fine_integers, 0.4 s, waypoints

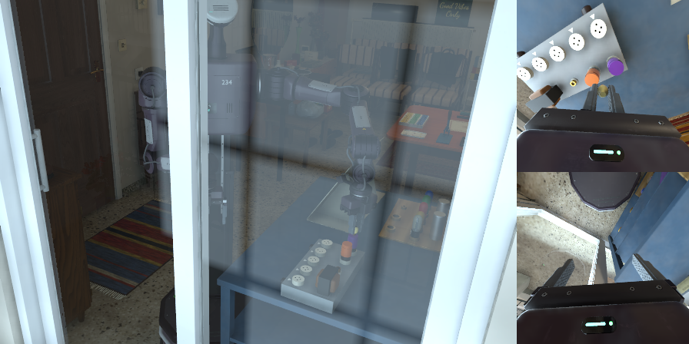R 373 -43 126, 0 0 -100, 0 100 0, 110. L 519 434 164, -1 0 -100, -40 92 0, 19. Base. Camera 1848 -59 961, -91 12 -40, 11 99 3
37289,-4251,12642,5,-31396,40,11000,51917,43380,16404,6381,-30665,-3,1856,0,0,0

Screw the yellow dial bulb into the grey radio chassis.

37277,-4305,12687,2,-31405,15,11000,57660,38041,15437,7200,-30524,-107,16,-2,-31,-1
